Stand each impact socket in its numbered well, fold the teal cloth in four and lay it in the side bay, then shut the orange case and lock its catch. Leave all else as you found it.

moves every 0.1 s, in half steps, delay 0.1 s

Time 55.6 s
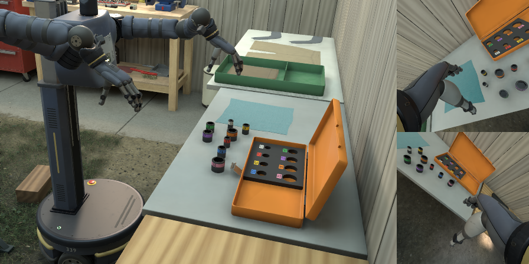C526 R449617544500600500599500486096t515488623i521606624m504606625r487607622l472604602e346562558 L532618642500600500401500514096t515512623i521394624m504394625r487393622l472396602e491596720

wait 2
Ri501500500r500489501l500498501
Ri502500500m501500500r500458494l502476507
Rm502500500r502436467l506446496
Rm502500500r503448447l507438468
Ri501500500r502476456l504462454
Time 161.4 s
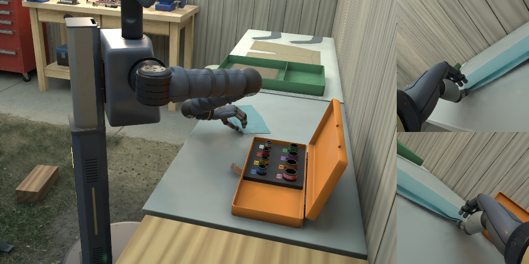C526 R551671631563577511575436513016t515532624i521563625m504562625r487561621l472562609e548605576 L541671690564576511425565487013t515467624i522438626m504440625r488440622l472437609e424628719

R478502497i500499500e483478532 L479502496
R463500494t500496500i500504500m500504500r500505500l500505500e470456555 L464502493t500504500i500496500m500496500r500496500l500496500
R463492494499496504500t500487500i500512500m500512500r500513500l501510500e482464534 L460496495499502504500t500512500i500488500m500488500r500488500l500489500
R473486494498494511500t500485500i500514500m500514500r500513500l500512500e505482496 L469486496499504509500t500515500i500485500m500486500r500488500l500487500
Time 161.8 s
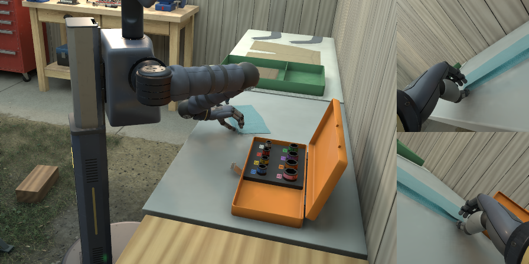C526 R548671630563577511575436513015t515532624i521562625m504562625r487562621l473564609e545601582 L538671689564576511425565487014t515468624i521439625m504439626r488438622l472436609e421626720

R490476493495492518500m500511500r500511500l500511500 L489474498499510519500m500489500r500490500l500489500
R504466498493486524500i500505500e534468439 L506464499498514528500r500494500e498470506
R514464504493482524500 L513460499498516528500e508458513
R519468508492478523500 L513466494498520525500e518460512
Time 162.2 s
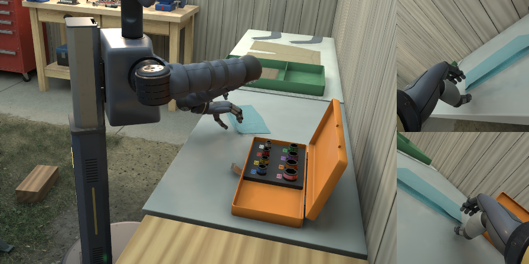C526 R543666629552584512582446521044t515517624i521576625m504576625r487577622l473578610e548595576 L533666688553584507416554492044t515483624i521424625m504424626r488425622l472422609e419617722

R522476510491474518500e525462430 L514474497500526522500
R525486512491470513500e524490425 L510488492503530517500
R529494514491468511500e521502425 L512494493507532512500
R530494516489468509500e516502433 L513496492507534512500
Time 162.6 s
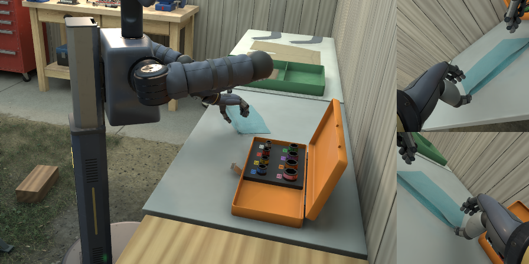C526 R548661632537592514582460540045t515517624i521577625m504577625r487577621l473579610e554588560 L535661687540592499409540509045t515483624i521423625m504423626r488423622l472421609e422611724

R532494517490468508500 L513496492507532512500
R532498517490468508500 L513496492507532512500
R532498517489468509500 L514498490507534512500
R532496517491468511500e498472470 L515496488507534512500
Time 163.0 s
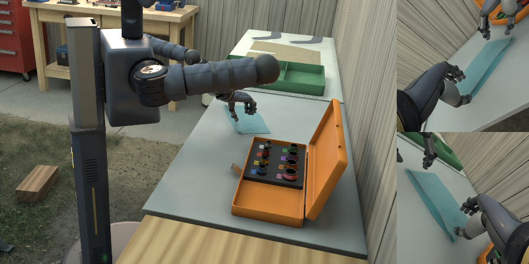C526 R554660635527595514572470563045t515517624i521577625m504577625r487578621l473579610e556586548 L538660685531595495411530533045t515483624i521423625m504423626r488423622l472421609e428611724

R532496517492468509500e496470481 L513498487507534512500
R531498518490466508500 L515498488508532510500
R531498518490466508500 L515498488508532510500
R531498518489468509500 L513498487508534513500
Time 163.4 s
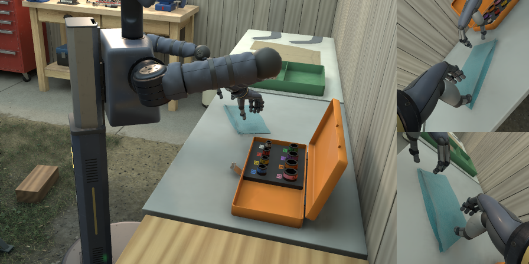C526 R561660639517598512555480581045t515517624i521577625m504577625r487578621l473579610e555579544 L541660683521598494420521557045t515483624i521423625m504423626r488423622l472421609e437613725

R529498517489468509500e484458528 L513496487508532513500
R527496518491468511500e480458537 L512498489507530512500
R522498514492472509500e482466538 L511500491505526511500
R519496515495478504500e489486527 L508500491504522508500
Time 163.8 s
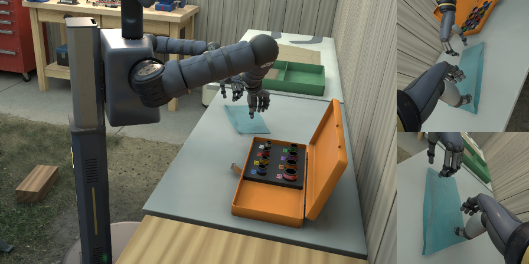C526 R567660643508599507535491593045t515517624i521577625m504577625r487578621l473579610e552571550 L543660680510599495435510576045t515483624i521423625m504423626r488423622l472421609e449616723

R517496514496482502500e507520504 L506500492504520505500
R515500517494478506500e524562490 L509500489504524508500
R515506524493470507500 L514500483507530512500
R512514539494464506500 L516508465506534509500
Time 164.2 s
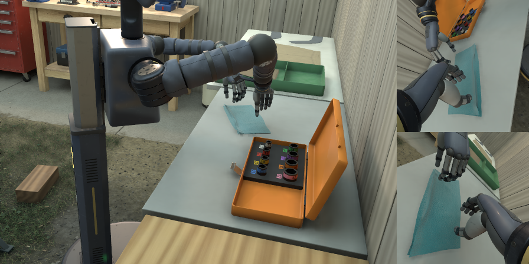C526 R571659647504600503520496598045t515517624i521577625m504577625r487578621l473579610e553575552 L545660678504600497450504586045t515483624i521423625m504423626r488423622l472421609e458617721

R509518559496464502500 L519518443503534502500
R499522567497466501500 L517522435500532500500
R492524562500470500500 L512522438500530500500e551510474
R493526543501478498500 L507526454500522500500
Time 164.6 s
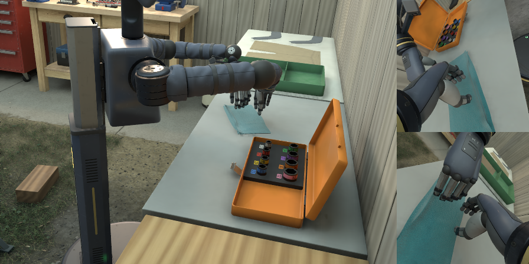C526 R573663658500600500493500600045t515517624i521577625m504577625r487578621l473579610e554595561 L549663668500600500473500596045t515483624i521423625m504423626r488423622l472421609e471620716

R497530522501490498500 L503530473
R499522509 L501524488500502500500
L501510496
R500500500
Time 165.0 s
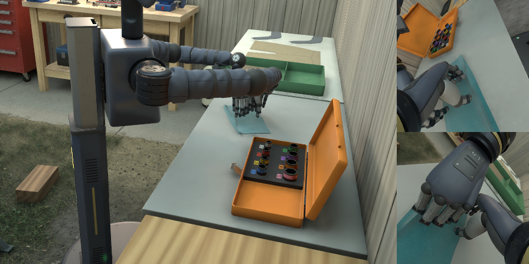C526 R572669665500600500483500599045t515517624i521577625m504577625r487578621l473579610e552603569 L550669661500600500483500599045t515483624i521423625m504423626r488423622l472421609e476622713

hold
hold
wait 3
R501498498
hold
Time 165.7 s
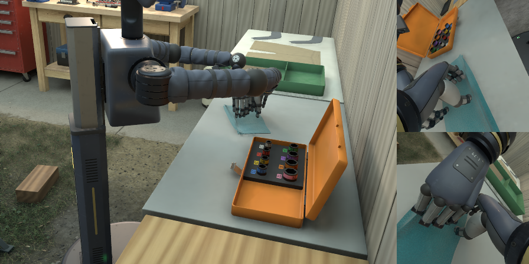C526 R572669665500600500483500599045t515517624i521577625m504577625r487578621l473579610e552603569 L550669661500600500483500599045t515483624i521423625m504423626r488423622l472421609e476622713

hold
R500502500
R497512498 L499510497
R495522497500498500500e498504499 L498520496
R498522496 L498520496
